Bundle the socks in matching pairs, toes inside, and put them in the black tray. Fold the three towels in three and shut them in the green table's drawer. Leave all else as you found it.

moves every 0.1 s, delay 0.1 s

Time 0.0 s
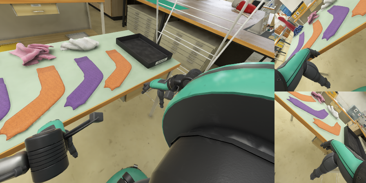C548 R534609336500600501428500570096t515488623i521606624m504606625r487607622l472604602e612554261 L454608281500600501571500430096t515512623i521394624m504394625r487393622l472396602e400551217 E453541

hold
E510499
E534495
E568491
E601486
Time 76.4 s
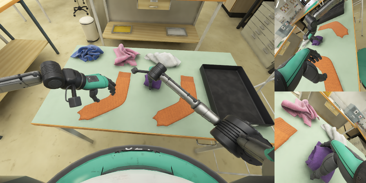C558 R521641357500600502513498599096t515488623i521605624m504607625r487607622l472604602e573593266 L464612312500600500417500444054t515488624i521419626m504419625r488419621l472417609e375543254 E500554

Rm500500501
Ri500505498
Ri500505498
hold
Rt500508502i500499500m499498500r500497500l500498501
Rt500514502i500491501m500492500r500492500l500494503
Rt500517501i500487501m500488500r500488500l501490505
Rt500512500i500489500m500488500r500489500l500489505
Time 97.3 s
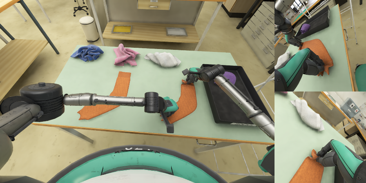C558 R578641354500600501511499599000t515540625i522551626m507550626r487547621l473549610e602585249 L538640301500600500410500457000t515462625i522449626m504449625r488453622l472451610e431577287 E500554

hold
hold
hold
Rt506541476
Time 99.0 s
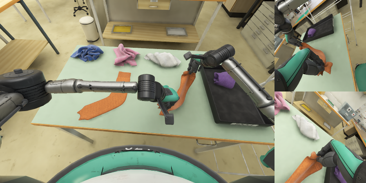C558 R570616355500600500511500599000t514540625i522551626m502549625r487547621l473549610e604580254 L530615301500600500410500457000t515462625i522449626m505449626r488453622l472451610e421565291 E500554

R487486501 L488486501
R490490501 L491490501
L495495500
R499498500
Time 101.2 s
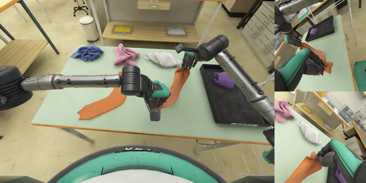C558 R558609353500600500511500599000t514540625i522551626m502549625r487547621l473549610e599582259 L518609300500600500410500457000t515462625i522449626m505449626r488453622l472451610e408560287 E500554

R461496493 L462495492
R459496494 L461496493
R459497495 L461497495
R459498497 L461499497
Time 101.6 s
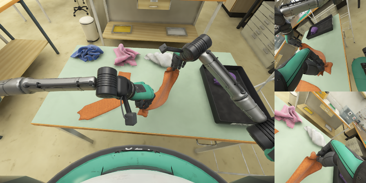C558 R542607351500600500511500599000t514540625i522551626m502549625r487547621l473549610e591586265 L502607297500600501410500457000t515462625i522449626m505449625r488453622l472451610e393556277 E500554

R460499499 L460500499
R459500501e475502516 L460501500
R459501501 L460501501499500500500
R459502501 L460503501
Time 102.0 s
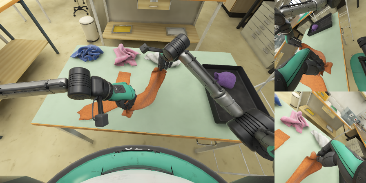C558 R525607351500600500511500599000t514540625i522551626m502549625r487547621l473549610e580587271 L486607297500600501410500457000t515462625i522449626m505449625r488453622l472451610e381549263 E500554

R460504501 L461504501
R460505501 L461505501
R461505502 L461505501
R463506502 L464506502
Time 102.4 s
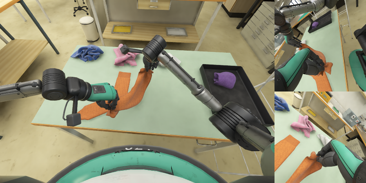C558 R508609351500600500511500599000t514540625i522551626m502549625r487547621l473549610e567588276 L469609297500600500410500457000t515462625i522449626m505449625r488453622l472451610e374541248 E500554

R467506502 L468506502
R473505501 L473506502
R479505501 L479505502
R485505503 L486505502
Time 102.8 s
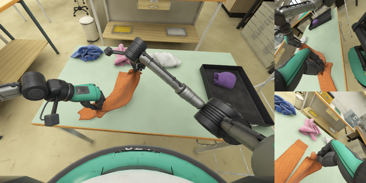C558 R495612352500600500511500599000t514540625i522551626m502549625r487547621l473549610e558587278 L457611298500600500409500457000t515462625i522449626m505449625r488453622l472451610e372537239 E500554

R489505504 L490506504
R491507506 L490507506
R490510507 L489509507
R489512508 L488512508
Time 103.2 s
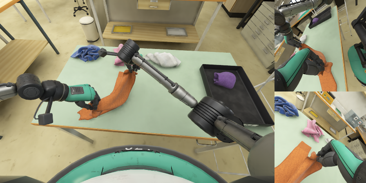C558 R490614354500600500511500599000t514540625i522551626m502549625r487547621l473549610e553586279 L452614300500600500409500458000t515462625i522449626m505449625r488453622l472451610e371537238 E500554

R488514507 L488514508
R488515507e491497503 L488516507
R489516507e491497503 L489517506
R490517507e491497502 L490517506
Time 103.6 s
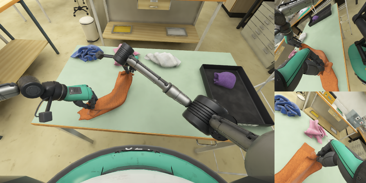C558 R485620357500600500511500599000t514540625i522551626m502549625r487547621l473549610e549585280 L447620303500600499409500458000t515462625i522449626m505449625r488453622l472451610e372538240 E500554

R491518506e493495504 L490517506
R491518505e495492507 L490518506
R492518506e496491508 L491518506
R492518505e495491508 L492519505
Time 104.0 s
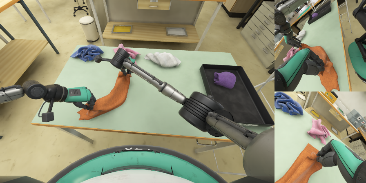C558 R481628360500600500511500599000t514540625i522551626m502549625r487547621l473549610e546582283 L443628306500600499409500458000t515462625i522449626m505449625r488453622l472451610e372540242 E500554

R492518505e494491507 L493519504
R494517504e494491506 L493518504
R495516503e495492506 L495516503
R497513502e496494504 L496513502
